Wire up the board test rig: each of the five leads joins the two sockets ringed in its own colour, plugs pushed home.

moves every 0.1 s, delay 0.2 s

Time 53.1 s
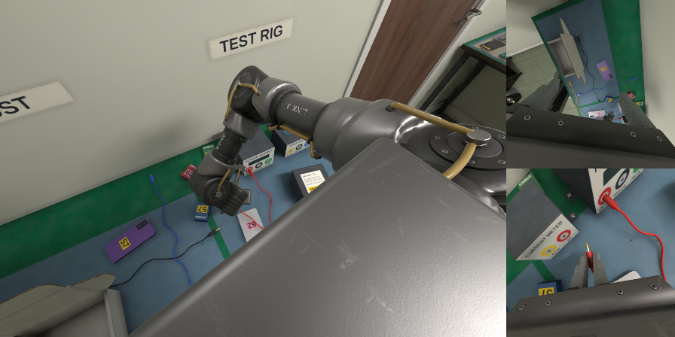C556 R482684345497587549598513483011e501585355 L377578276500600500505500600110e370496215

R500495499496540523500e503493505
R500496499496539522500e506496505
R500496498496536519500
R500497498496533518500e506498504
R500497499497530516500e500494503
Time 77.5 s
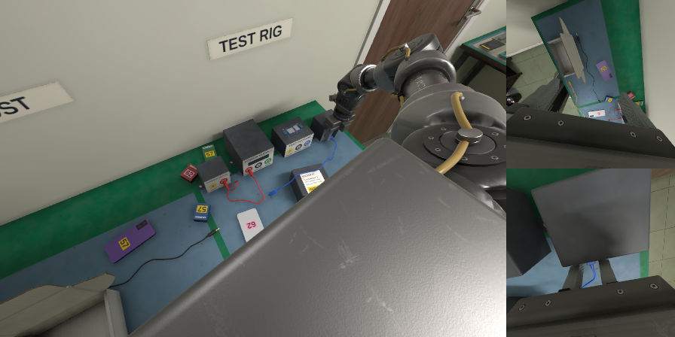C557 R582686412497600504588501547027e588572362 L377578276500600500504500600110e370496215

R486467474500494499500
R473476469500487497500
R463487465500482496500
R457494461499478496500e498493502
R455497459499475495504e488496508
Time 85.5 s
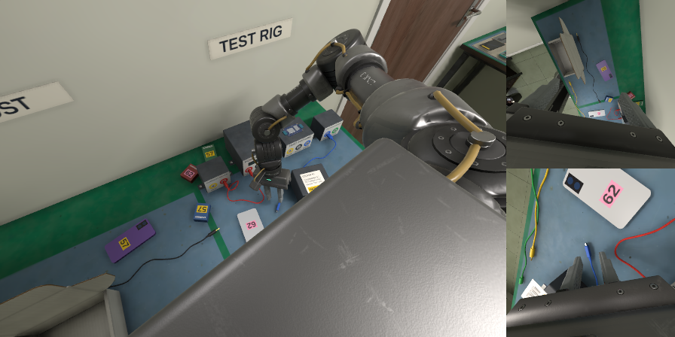C557 R518683338510596474408519535031e557576370 L377578276500600500504500600110e370496215

R506501496506507510500
R504501497503505505500
hold
hold
R500501500500500500500
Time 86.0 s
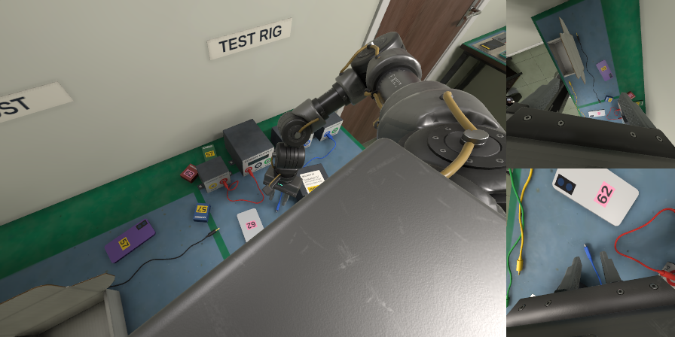C556 R520683337492599485411500546035e569576367 L377578276500600500504500600110e369496215

hold
hold
R503504496500495500495
R505510492500491500491
R505515491500490500500
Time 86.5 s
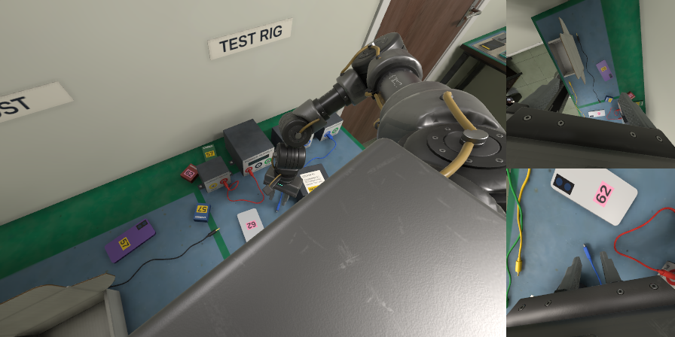C557 R520684337492599485411500545035e570577367 L377578276500600500505500600110e370496215

R505516493500491500500
R504515496500494500500
R502511499
R502506499e499502500
R504502498e501499500
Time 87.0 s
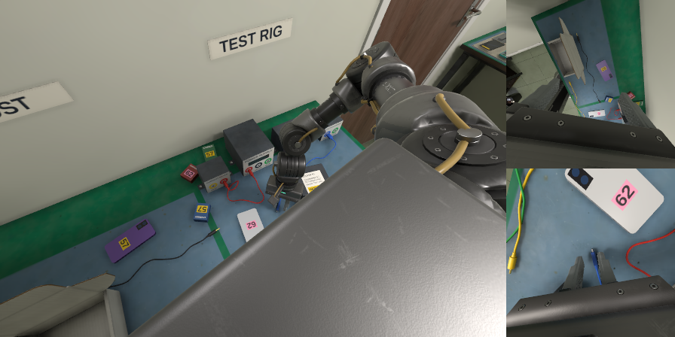C557 R523691333495598484405500532026e568582366 L377578276500600500505500600110e370496215

R505501498
R506500498
R506500498
R505499499500500500503
R502492501
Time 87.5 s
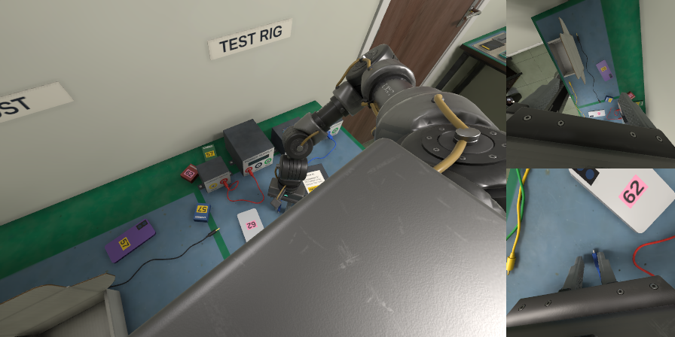C557 R525693333494598484405500532026e570582366 L377578276500600500505500600110e370496215

R498484505500500500509
R495479507
R495480505
R498487503
R500495502
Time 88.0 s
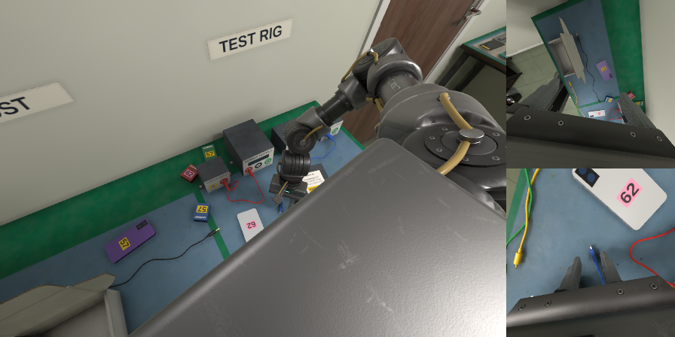C557 R525686334494598484405500532035e571577367 L377578276500600500504500600110e370496215

hold
hold
R497506497500497500495
R495511495500494500491
R495515495500493500500
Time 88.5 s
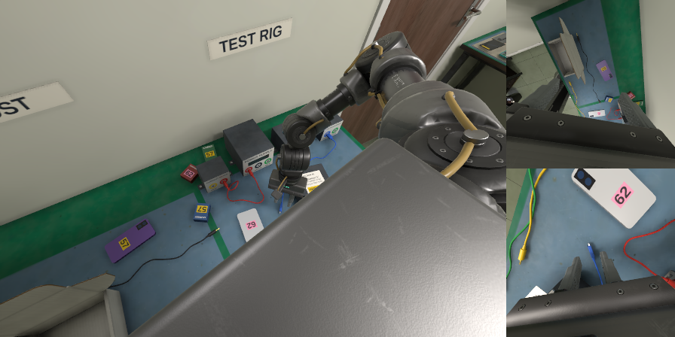C557 R524684335495598484405500532035e571577367 L377578276500600500505500600110e370496215

R496517496500494501500
R498516497500496500500
R499511499
R498505500500500500500e494502501
R495502501e494499502
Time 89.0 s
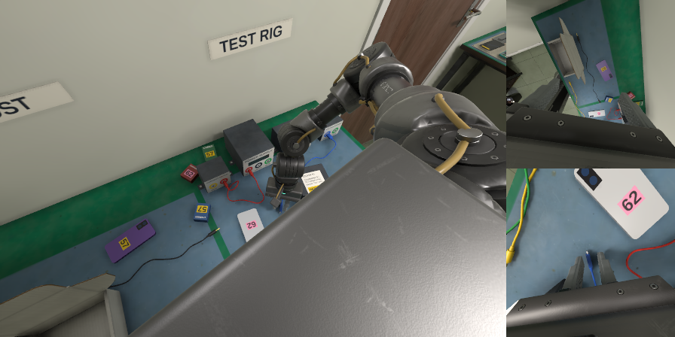C557 R522692333496598483402500522026e566582366 L377578276500600500505500600110e370496215

R494500501
R494500501
R494501501
R495500502500500500503
R500492502
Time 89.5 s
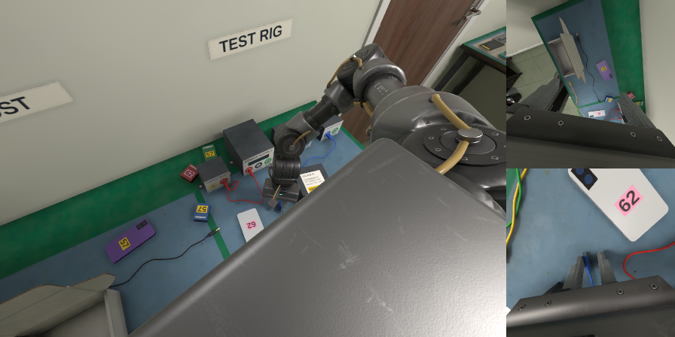C557 R520693334496598483402500522026e563582367 L377578276500600500505500600110e370496215

R504483503500500500509
R507479503
R508480502
R505487502
hold
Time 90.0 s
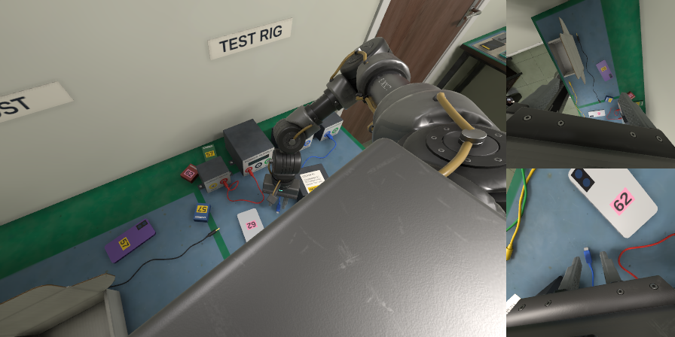C557 R521686335496598483403500522035e567577368 L377578276500600500505500600110e370496215

hold
hold
hold
R500507500500500500495
R500514500500500500489
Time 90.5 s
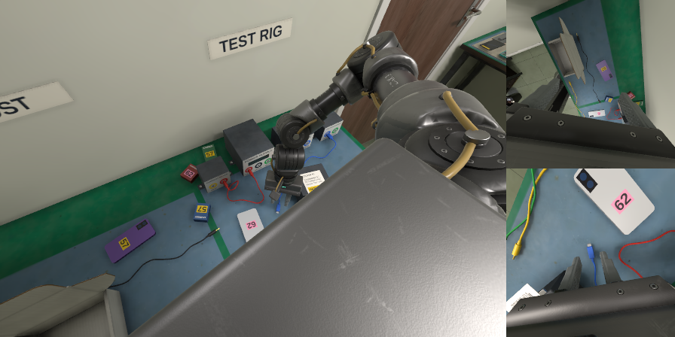C557 R522684335496598483403500522035e568576368 L377578276500600500504500600110e370496215

R500520500
R500521500
R500519501
R500513501
R500506500
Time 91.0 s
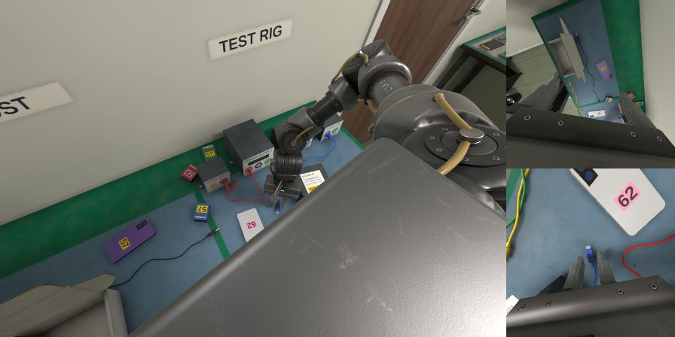C557 R522692335496598483403500522024e565582367 L377578276500600500505500600110e370496215

hold
hold
R500500499500500500476
hold
hold
hold
